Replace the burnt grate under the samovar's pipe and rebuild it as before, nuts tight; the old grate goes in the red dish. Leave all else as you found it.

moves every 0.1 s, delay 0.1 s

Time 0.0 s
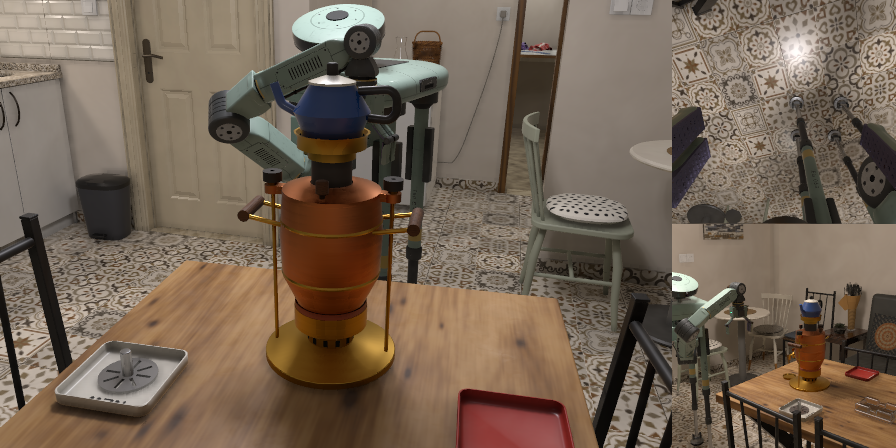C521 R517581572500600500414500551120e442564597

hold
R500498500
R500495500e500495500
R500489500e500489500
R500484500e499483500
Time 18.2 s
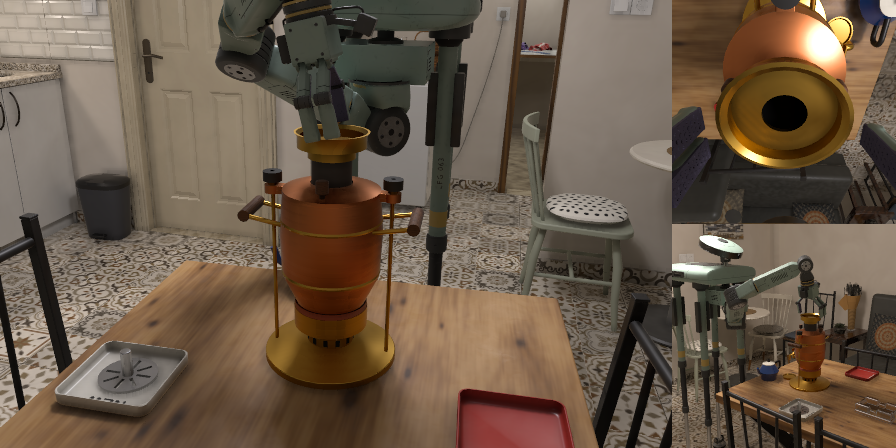C521 R503543458522597495521500598120e461522537

R500508500
hold
R500500500
R500500500500500500473
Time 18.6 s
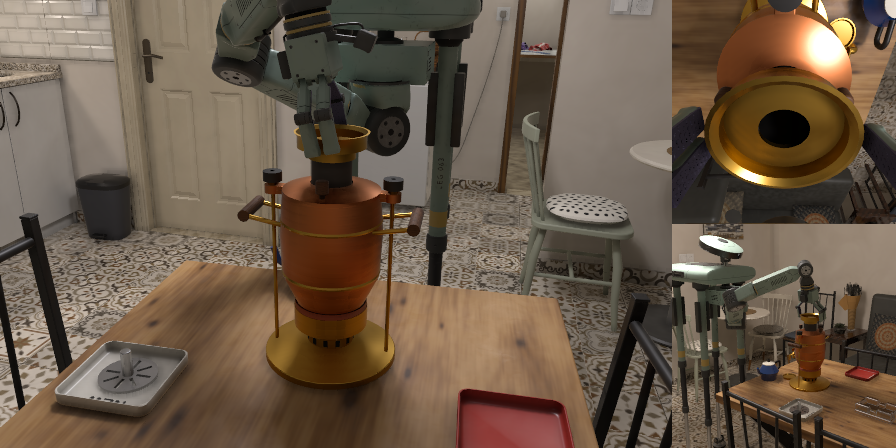C521 R503547458522597495521500598120e460524538

hold
hold
hold
hold
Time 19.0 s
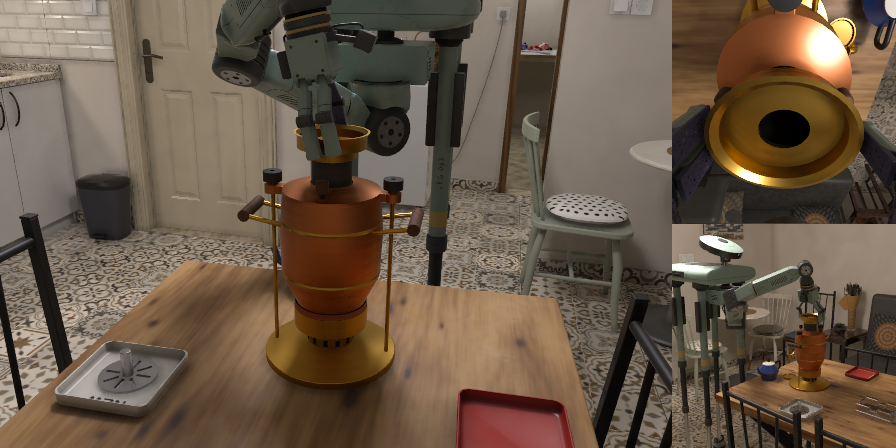C521 R503547458522597495521500598104e460524538

hold
hold
hold
R500498500
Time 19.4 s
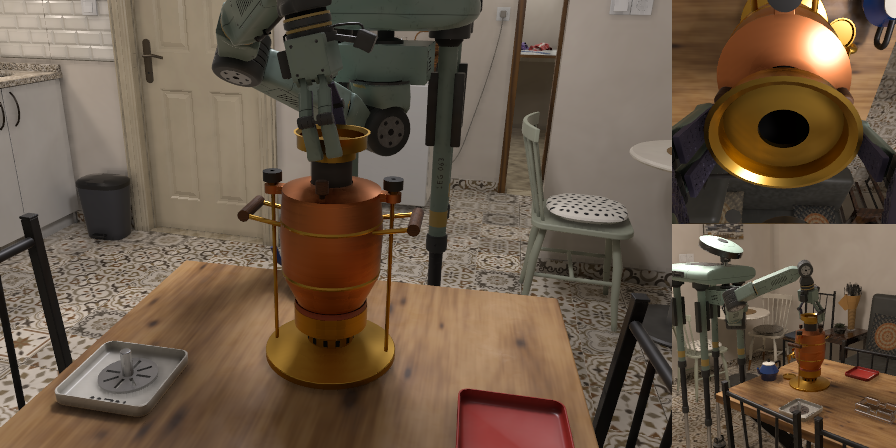C521 R503547458522597495521500598103e460524538

R500492500
R500485500
R500480500e508488499
R500481500
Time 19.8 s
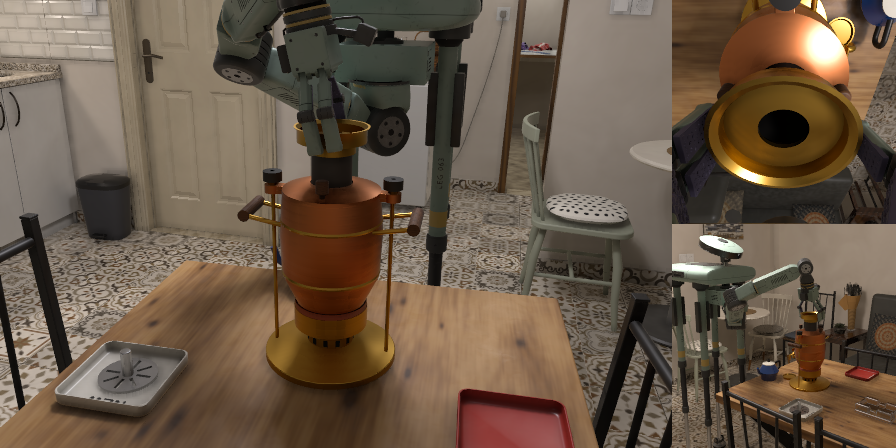C521 R503543458522597495521500598103e462521537

R500488500
hold
hold
R489499505
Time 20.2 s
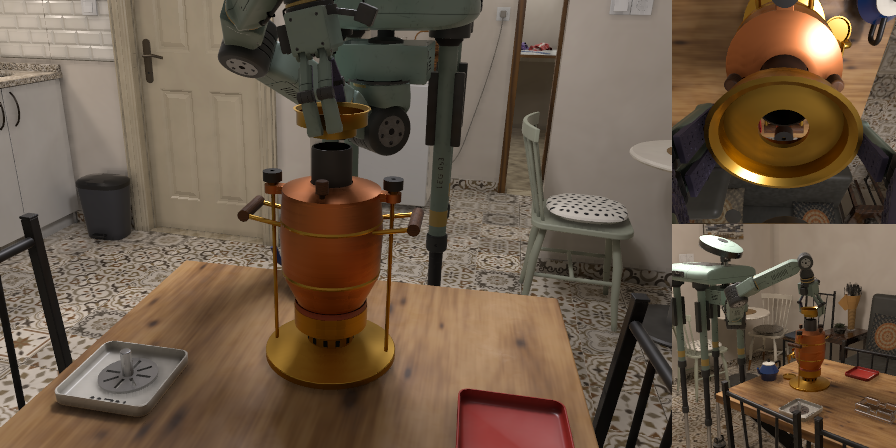C521 R503539458522597495521500598103e463520537

R477498510
R464497516
R456497520
R451498523
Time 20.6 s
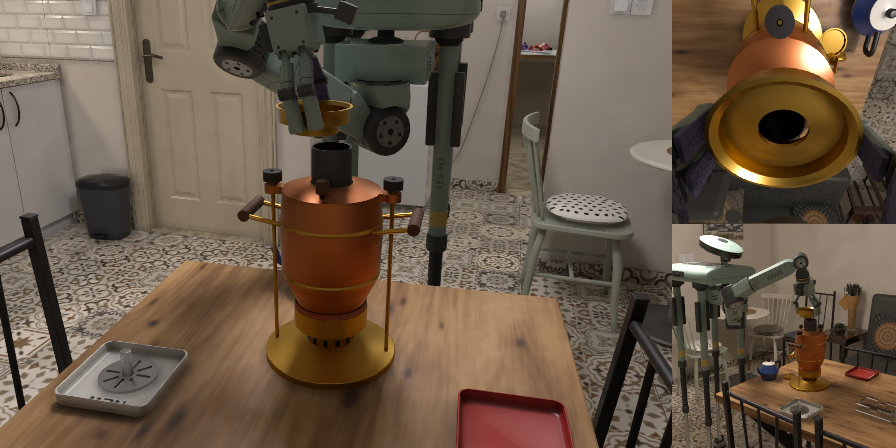C521 R492538463522597495521500598103e458521544

R451498523
R449497523
R451497522
R451500522e492502520
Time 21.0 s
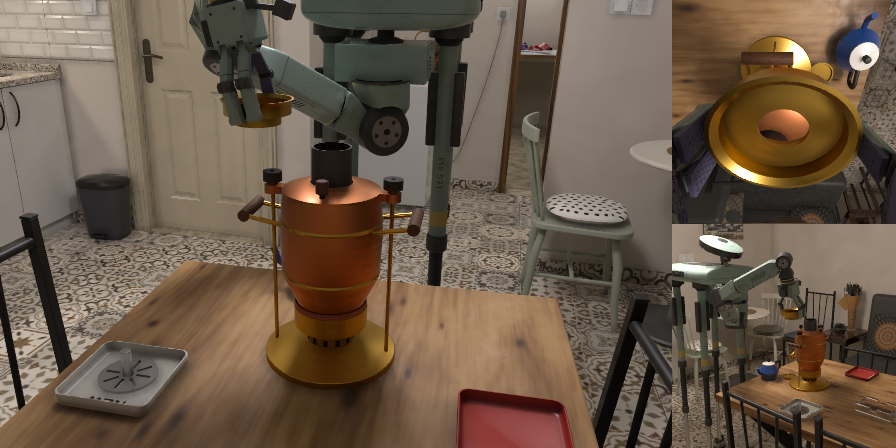C521 R471537472522597495521500598103e452524554

R450504522e493501522
R452511522e491505521
R456520520e489511520
R463532517
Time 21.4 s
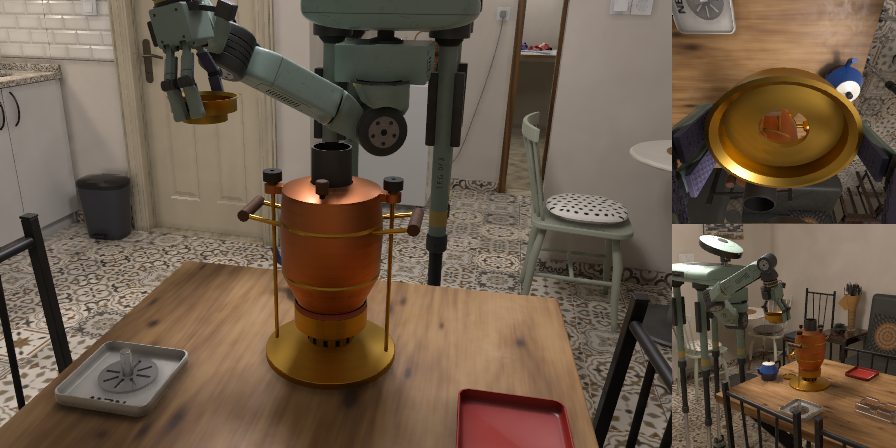C521 R450540481522597495521500598103e448526563

R470541514
R480548509
R488552505e491516521
R495554502e493514519
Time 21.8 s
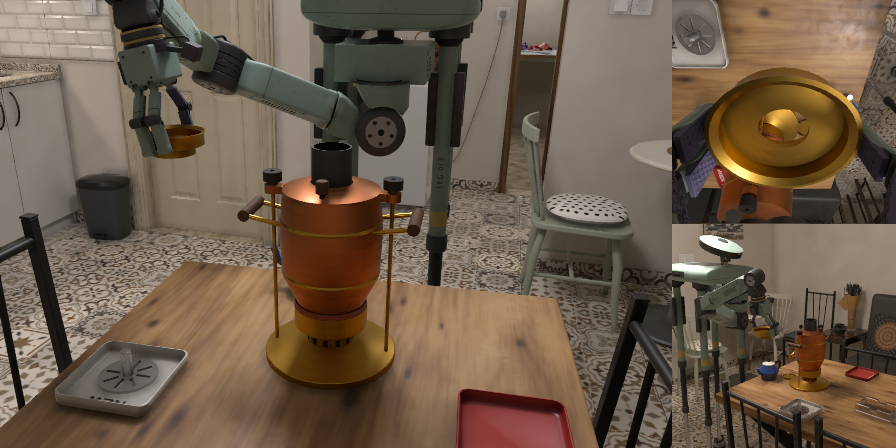C521 R439559486522597495521500598103e442536571

R499553501e492520515
R500555500e491526511
R500553500
R500554500
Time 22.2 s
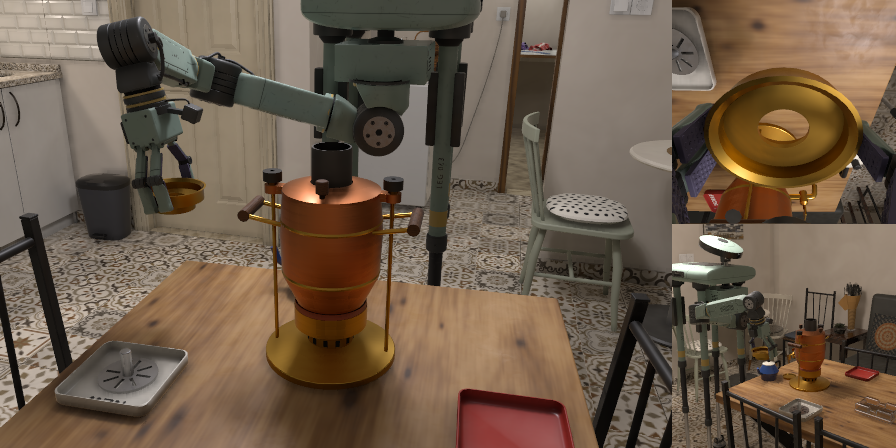C521 R438582486522597496521500598103e439545576

R500554500
R500555500
R500554500
R500549500
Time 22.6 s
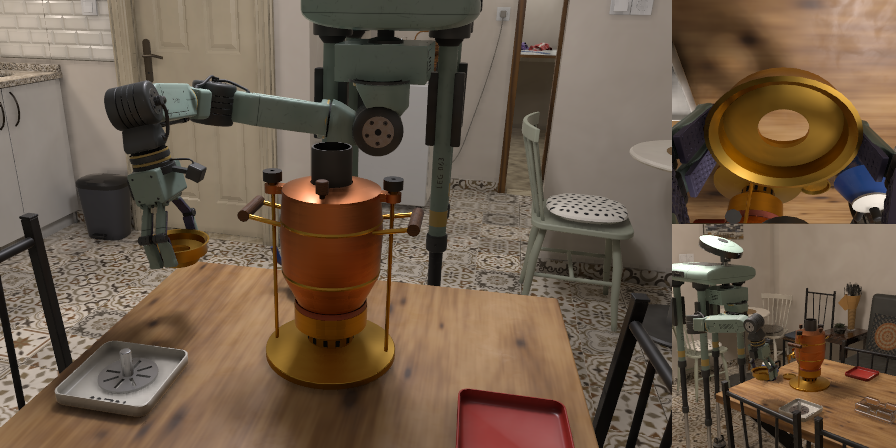C521 R438605486522597495521500598103e437557578

R500542501
R500532501
R500520500
R500513500
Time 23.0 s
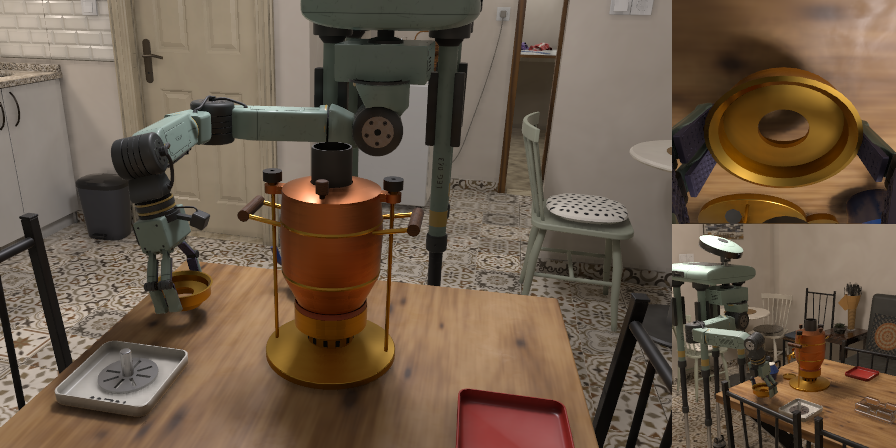C521 R438621486522597495521500598103e436564579

R500510500
R500506500
R500502500500500500517
hold
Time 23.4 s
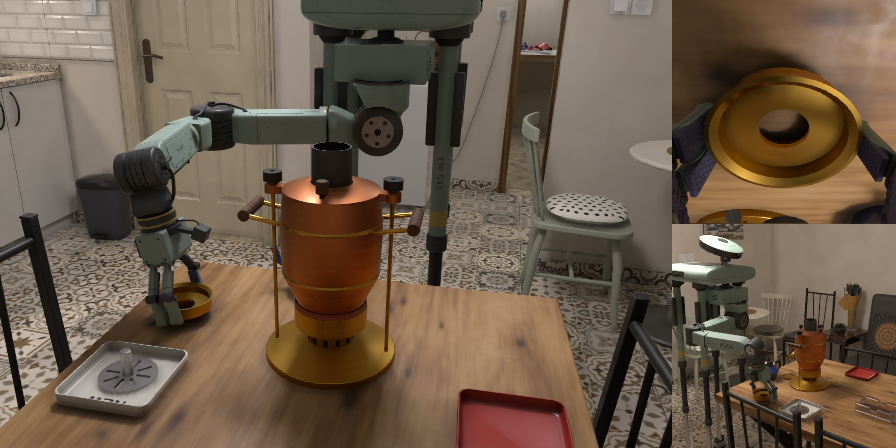C521 R438625486522597495521500598103e436566579

hold
hold
hold
hold
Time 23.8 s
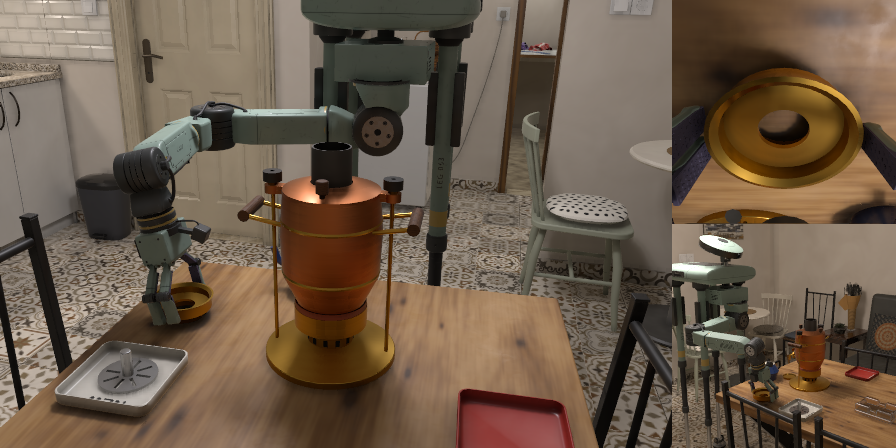C521 R438625486522597495521500598120e436566579

hold
hold
R500488500
R500474500501503500500
R500459500503514500500
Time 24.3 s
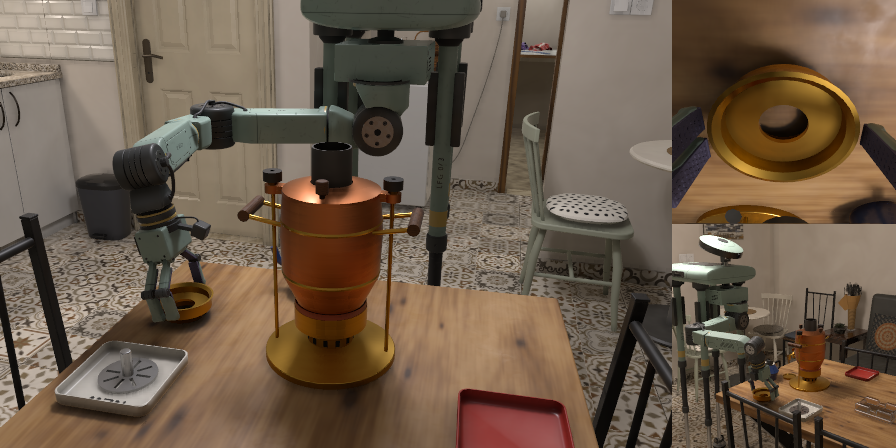C521 R438622486522597495521500598120e436565579

R500451500506527500500
R499446500509539501500
R500447500510545501460
R500445500510550500460
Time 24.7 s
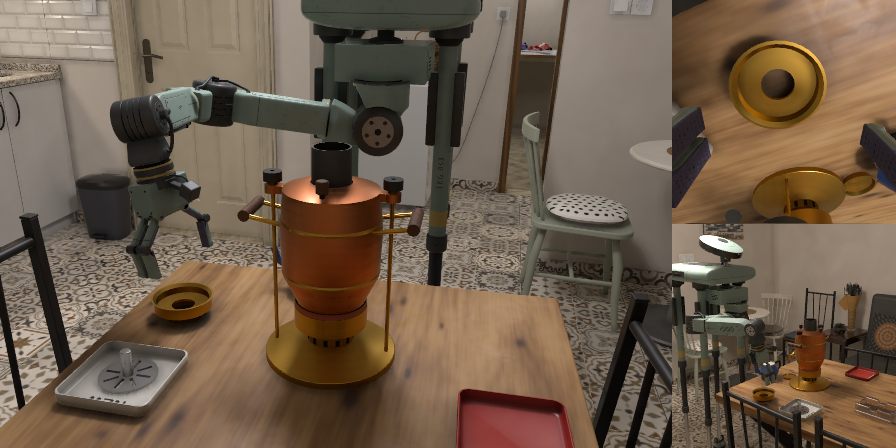C521 R438599486518598496567491573120e438548578

R500446500509550500460
R500445500509551501460
R500447499509549501460
R501447499508551501460e514468491
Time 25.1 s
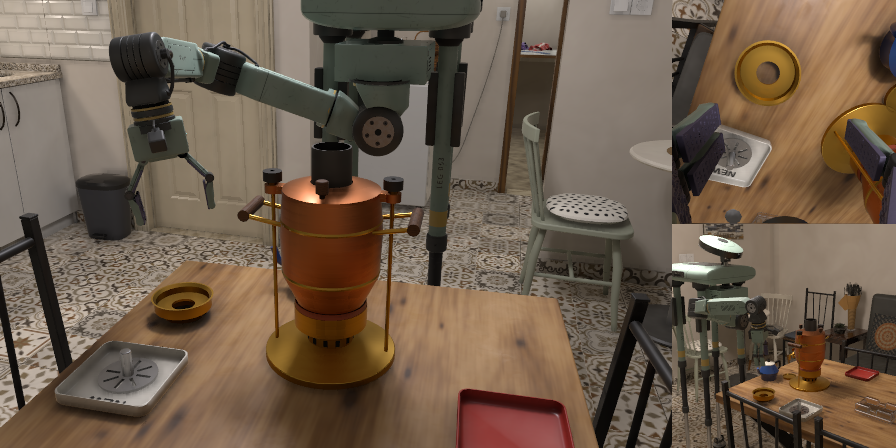C521 R438579486514599497598486516097e442535577

R503450498507550501460e509482489
R507455496507550501460e507488486
R512460493507550502463e509487484
R518466489506551502500e510487483
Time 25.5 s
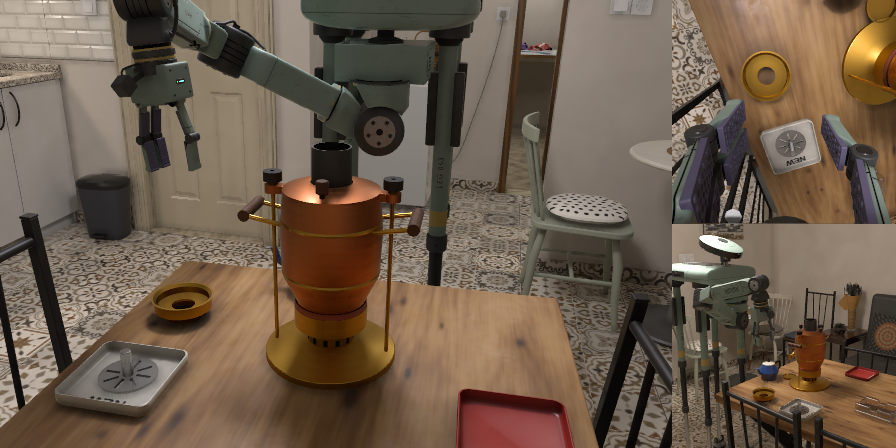C521 R441556485510599498578491438055e448523571

R524472486505550502500e509490480
R530479483505550502500e511488480
R537484479504552502500e513488478
R542491477503549502500e511494475
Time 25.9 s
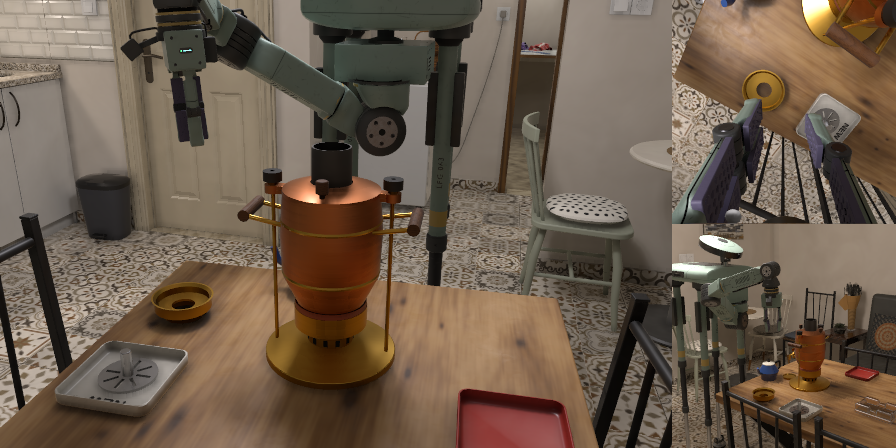C521 R453546478505600499515498401037e453518563

R546497474503548502500e510498472
R548502473502546502500e510501468
R547504474501542502500e513498470
R539504478501535502500e514495477
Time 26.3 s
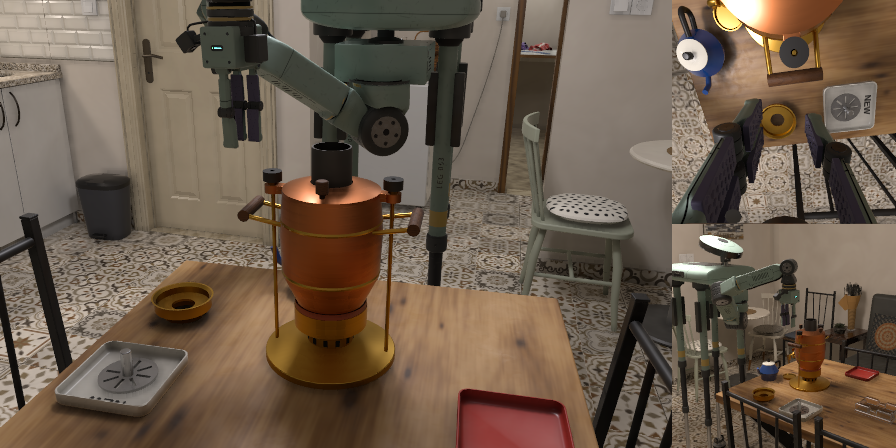C521 R473546467501600500452501412037e458517550

R528502484500526501500e513492484
R515501492500514500500
R505500497500505500500
hold
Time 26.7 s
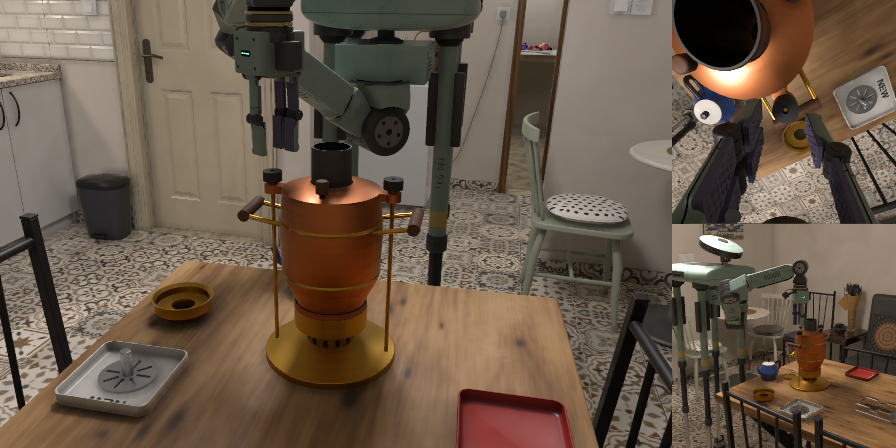C521 R481546463500600500432500427037e462515546

R499500500
hold
hold
R499500501
hold
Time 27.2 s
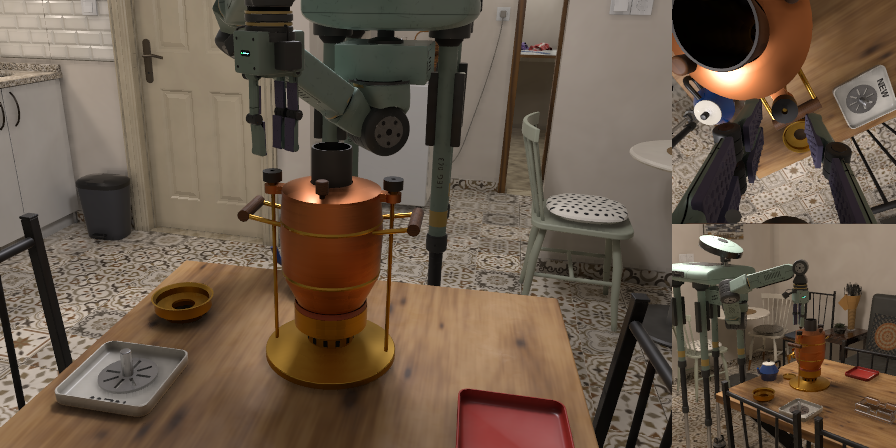C521 R481546463500600500432500427037e461515546

hold
hold
R500509500
R499517500
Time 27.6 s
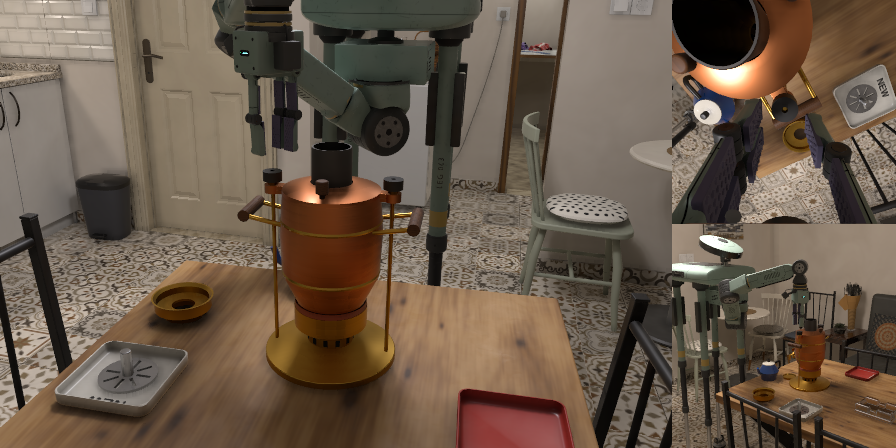C521 R481546463500600500432500427037e461515546

R499519500
R500516500
R500513500
R499512500
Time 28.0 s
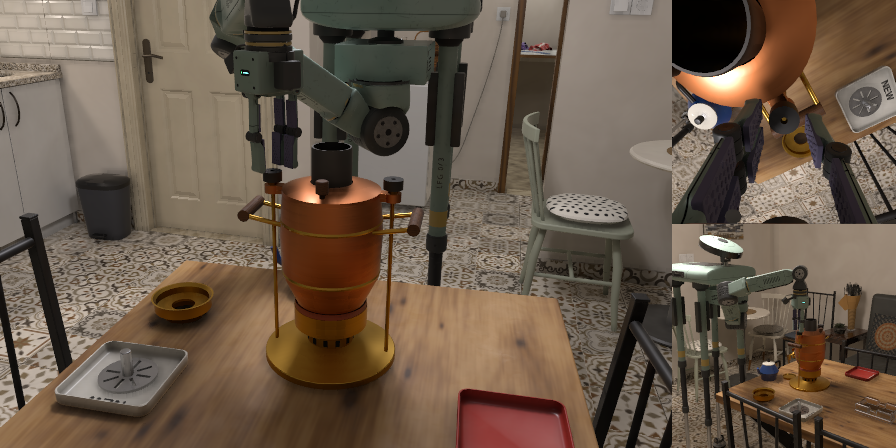C521 R480554463500600500432500427037e458518547

R500507500
R500502500500500500482
hold
hold
